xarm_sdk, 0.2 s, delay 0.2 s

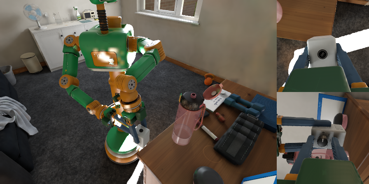R 467 183 128, 50 87 0, 1 -1 -100, 35. L 487 219 125, 13 21 -97, 85 -52 1, 46. Camera 793 243 585, -78 -8 -63, -8 100 -2
right.set_servo_cartesian([467.0, 183.1, 127.7, -90.1, -1.0, -30.0])
right.set_gripper_position(372)
left.set_servo_cartesian([486.6, 218.6, 125.2, 179.7, -14.3, 58.7])
left.set_gripper_position(485)

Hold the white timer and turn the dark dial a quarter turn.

right.set_servo_cartesian([469.1, 185.6, 127.8, -90.1, -0.7, -30.1])
left.set_servo_cartesian([486.8, 218.5, 125.5, 179.7, -14.2, 58.7])
left.set_gripper_position(379)
